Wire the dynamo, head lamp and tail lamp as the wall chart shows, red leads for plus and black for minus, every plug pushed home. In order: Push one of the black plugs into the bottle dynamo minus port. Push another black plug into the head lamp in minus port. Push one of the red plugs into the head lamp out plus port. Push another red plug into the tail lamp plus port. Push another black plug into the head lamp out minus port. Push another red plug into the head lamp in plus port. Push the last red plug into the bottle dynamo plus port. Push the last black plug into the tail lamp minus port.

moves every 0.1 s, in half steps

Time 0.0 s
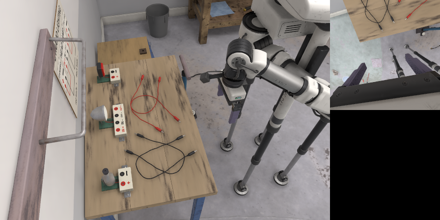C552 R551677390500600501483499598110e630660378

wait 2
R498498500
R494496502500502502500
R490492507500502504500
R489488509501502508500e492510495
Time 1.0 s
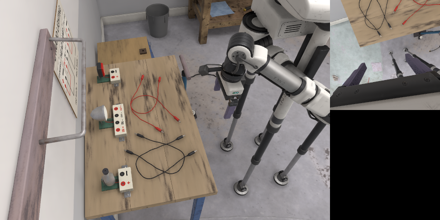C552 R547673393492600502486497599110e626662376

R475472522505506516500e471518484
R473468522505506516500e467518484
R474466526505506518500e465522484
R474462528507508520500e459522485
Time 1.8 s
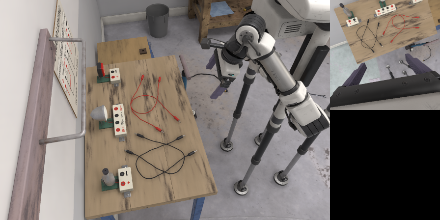C552 R537658404467593514499485599110e610671370

R488450537516512525500e445532490
R492450537520512525500e441534492
R498448536522512527500e435538494
R502450534524514526500e434538498
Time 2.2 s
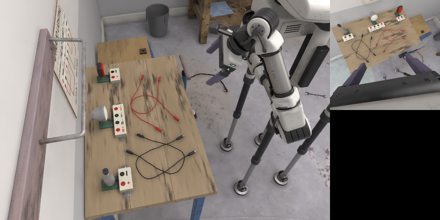C552 R536648411452584528510474596110e599678369

R508452534524516526500e430542501
R516452529526516526500e428544505
R522456525530516526500e426548509
R527458520534518524500e425546515
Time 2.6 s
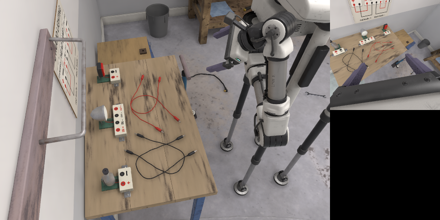C552 R538638417442567546526461588110e585686369

R531464514534518524500e423550519
R535470508535520522500e423550525
R540478501537520522500e424554531
R544480497541522519500e428554535
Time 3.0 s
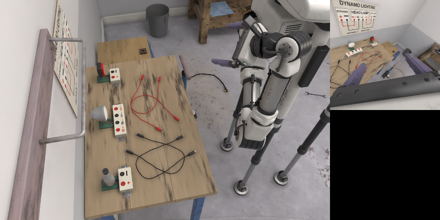C552 R544633418440547565542449575110e570696374

R551482491545526517500e427554541
R561482486553534515500e429554547
R577482479559542512500e431552553
R594484468563552510500e434550556
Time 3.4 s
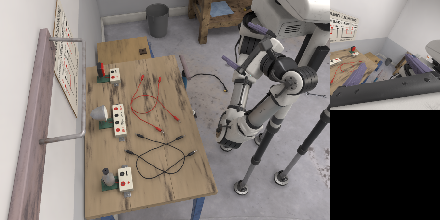C552 R558629416454509588563433539110e556707383

R597486456563562506500e430544563
R577488449556570500500e426536567
R541486449546574495500e422524569
R507480453537574488500e419514571
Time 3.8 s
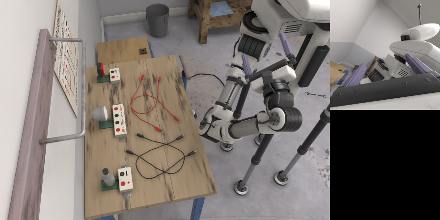C552 R573626407496472596569429482110e542714395

R483476455531576484500e419508575
R467476454527578482500e423504579
R455480449523580482500e429504585
R444484446521580481500e436504590
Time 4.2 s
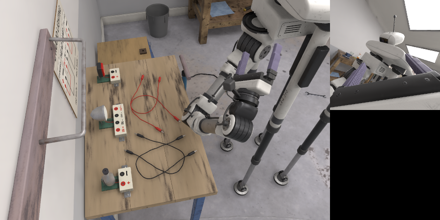C552 R569623398534454582544430443110e527716411

R436488440521584481500e444504596
R441496424525588482500e455510601
R465510392537588486500e468516596
R503526369547578487500e481518583
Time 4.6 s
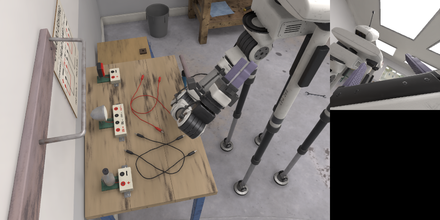C552 R557621384565437543494439421110e517718430

R535530387545554487500e479504574
R544518445531524486500e464476568
R534502498521502483500e452450565
R517494521517492479500e448436566
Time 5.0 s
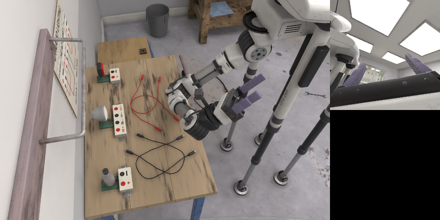C552 R563625368565424504463464414110e511714443

R501498518521492477500e452432567
R488506505526496474500e458430569
R477520489534502472500e467430570
R466536476540510469500e473430574
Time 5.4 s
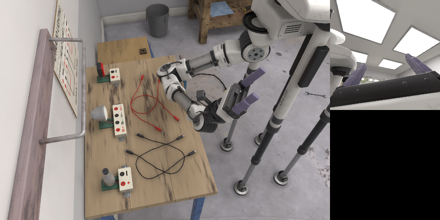C552 R561626370550414491461487409110e502701457

R456552465546518469500e479430576
R445570460552524471500e485428577
R435592460558530472500e491428583
R426612467562536474500e499428580
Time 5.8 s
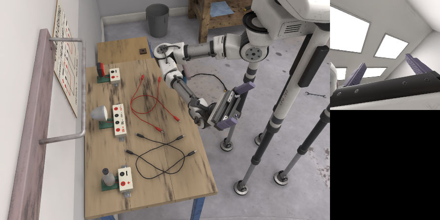C552 R551639362528415454449527419110e499687473

R420634475569540477500e506426584
R423656483577542485500e511420577
R459664479582530505500e510418555
R522632465574502527500e501426516
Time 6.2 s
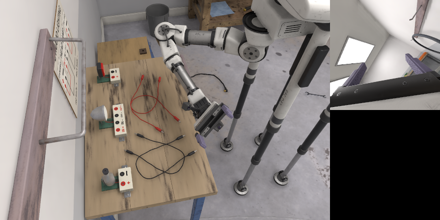C552 R537669358504449414435564459110e501672487

R577582453557476544500e493444484
R599548451542462553500e488458465
R596540460534460556500e487464457
R584542468532462556500e489466453
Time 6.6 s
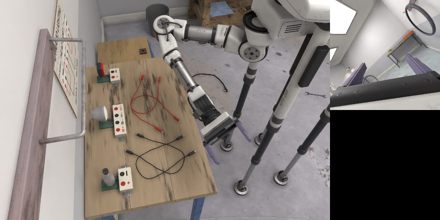C552 R552681350529480406424554465110e499663482

R571544475530466556500e489464455
R557546482528470556500e491466454
R543546489528472556500e495470458
R530544494526476556500e495472460
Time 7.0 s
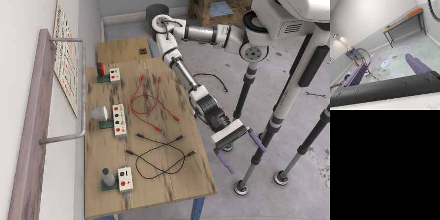C552 R566692345551519416415527454110e497657473

R516542495526480556500e495474460
R504538498524482555500e499474458
R492528499522486553500e500470462
R484524499520488553500e501474460
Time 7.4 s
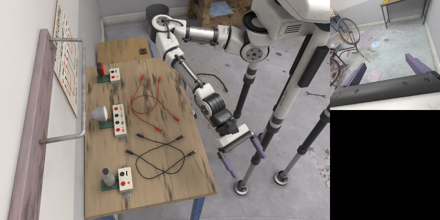C552 R567699345548550428416502446110e497651465

R478516499519490551500e502472462
R472510500517492549500e503476462
R464504500517494547500e504476466
R456502501515496547500e504478470
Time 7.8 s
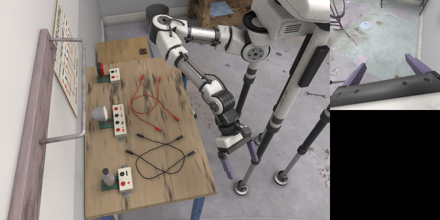C552 R563701344533570436421483441110e497647458

R444504504515498547500e506478474
R429512511517500549500e507478480
R409524522523502551500e505478488
R386540538529500552500e506480496
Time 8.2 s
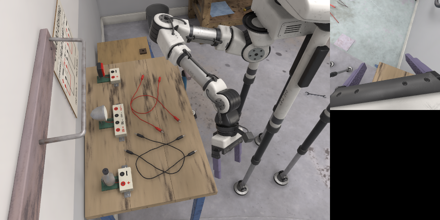C552 R548704346504585447432463436110e498643454

R363554555535500552500e505482510
R351560574541500549500e505482516
R353558588545500545500e503484522
R364552595545498539500e504488524
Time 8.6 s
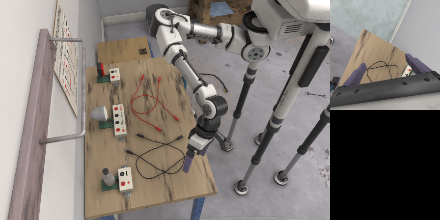C552 R520715359474592470446461425110e499639457

R376544598544498533500e505486522
R390534597544498529500e505486518
R402526595542500525500e505488514
R414518590539500519500e505490512
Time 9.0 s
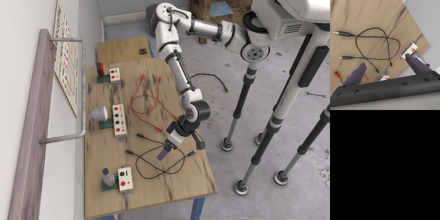C552 R497722378455589496455473415110e500637461

R426514587537500516500e503492516
R437508578533502514500
R446504570529502512500
R456500559525500508500
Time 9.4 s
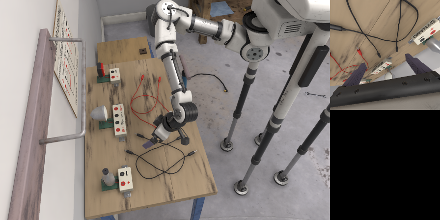C552 R483724393446582517456489411110e501635464

R465500550520500507500
R473500542516502505500
R480500531512502505500e500502506
R487498521510500503500e498506504
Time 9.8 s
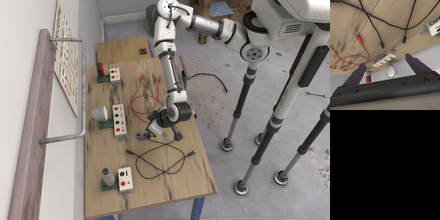C552 R477724402443578527456498410110e501634465

R495500510e498504504
Re500498500
hold
hold
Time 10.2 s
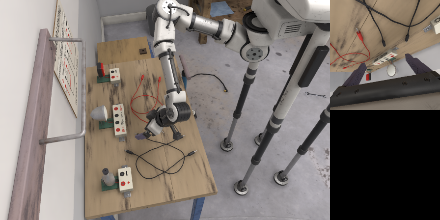C552 R476724403442577528456500410110e501635466

hold
R500504500500500500460e496512504
R498510500500500500460e493524509
R494522502500500500460e489540511
R492530503500500500460e488540507
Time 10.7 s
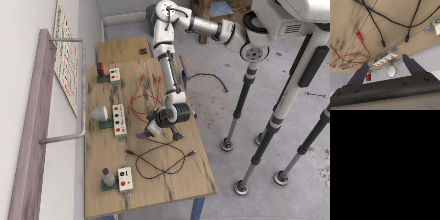C552 R476725403442577528456500410095e500639467

R492540503500500500460
R490544503500500500460
R486546503500500500460
R486546503500500500471
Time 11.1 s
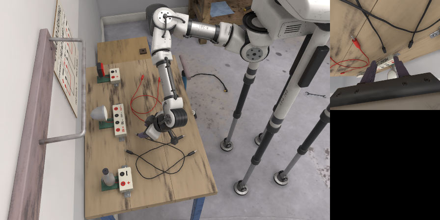C552 R474734404442577528456500410040e498646467

R484544505
R484544507
R482538507
R484534507e498514498
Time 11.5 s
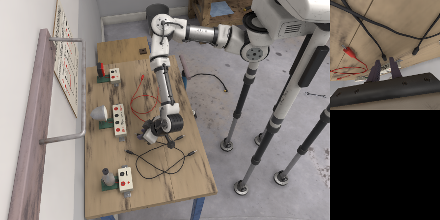C552 R471743405442577529456500410026e497652466

R488522505
R492514505
hold
hold
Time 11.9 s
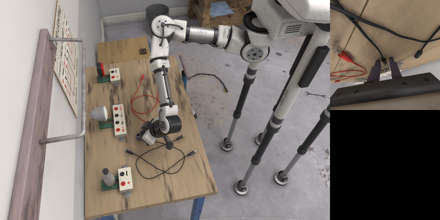C552 R470745406442576528456500410025e497652466

R496508502500502500475
hold
hold
R496508502500500498500
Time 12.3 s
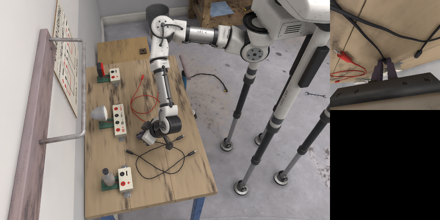C552 R469745406442576528456499410011e497653466

hold
hold
R498506502
R498498502500502500500
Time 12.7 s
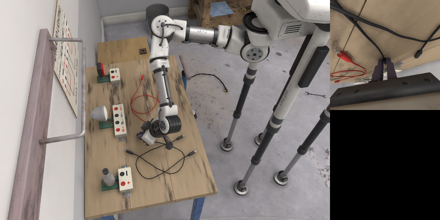C552 R469745406442577528456500410011e497653466

R498488500496504500500
R499474492486514501500
R503464484476524504500
R504462476466534504500
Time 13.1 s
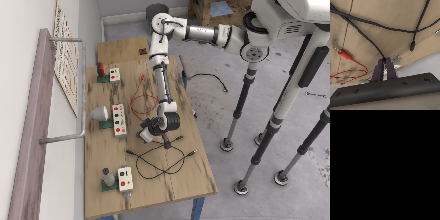C552 R469741404444578526448492415010e497652469

R506466470458542507500
R504468466452546507500
R505470462450546507500e501516516
R503472460450548507500
